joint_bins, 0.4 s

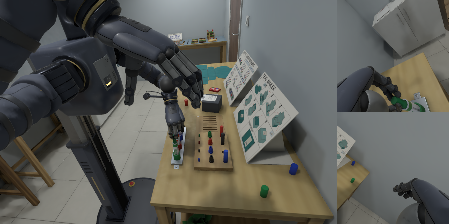R joints 102 84 -58 119 -89 98 -146, 410 -380 519, 0 0 -100, 100 0 0, 96, tips 15 -12 123, 21 106 124, 4 106 125, -13 107 122, -28 104 102. L joints 36 26 -63 121 47 -71 -2, 356 -40 157, 2 -2 -100, -23 97 -3, 8, tips 15 -34 124, 25 -56 126, 7 -58 126, -10 -42 56, -22 -42 51. Torso joints 779. Base. Camera 475 -653 657, -17 84 -52, 98 12 -13

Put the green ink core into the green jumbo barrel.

128 128 128 128 128 128 128 255 128 128 128 128 128 128 128 128 128 128 128 128 128 128 128 121 129 123 119 122 140 121 18 127 138 131 129 123 130 128 122 130 128 129 128 128 128 128 128 128 128 128
